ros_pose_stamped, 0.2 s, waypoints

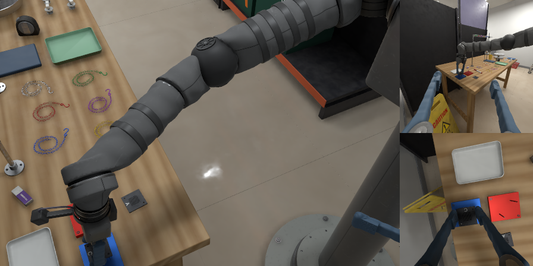R 745 -280 57, 18 -4 -98, -20 -98 0, 45. L 414 88 257, 57 -82 -8, -82 -55 -16, 124. Camera 770 135 867, -38 -51 -77, -80 60 0
right_pose: {position: {x: 0.7445, y: -0.2801, z: 0.0566}, orientation: {x: 0.991, y: -0.100, z: 0.091, w: 0.009}}
right_gripper: {position: 0.0455}
left_pose: {position: {x: 0.4139, y: 0.0875, z: 0.2571}, orientation: {x: 0.621, y: -0.392, z: 0.624, w: 0.267}}
left_gripper: {position: 0.1240}

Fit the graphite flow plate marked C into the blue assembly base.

right_pose: {position: {x: 0.7445, y: -0.2801, z: 0.0446}, orientation: {x: 0.991, y: -0.100, z: 0.091, w: 0.009}}
right_gripper: {position: 0.0394}
left_pose: {position: {x: 0.4140, y: 0.0874, z: 0.2571}, orientation: {x: 0.621, y: -0.392, z: 0.624, w: 0.267}}
